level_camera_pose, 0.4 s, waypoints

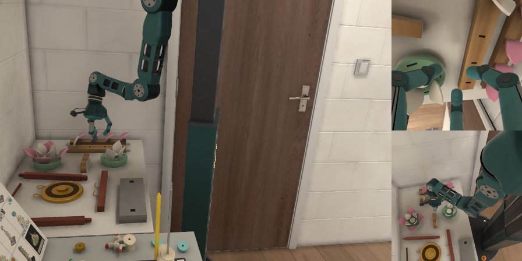R -399 581 1547, 4 97 25, 18 -26 95, 40, tips 0 -33 153, 21 12 153, -23 13 153. Base. Camera 699, 2 33 94, 100 -7 0
R400645637504597525518474595040t500500500i500500500m500500500 B500500500

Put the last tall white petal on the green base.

R392646641486595529464468588019t500511500i497499500m503498500
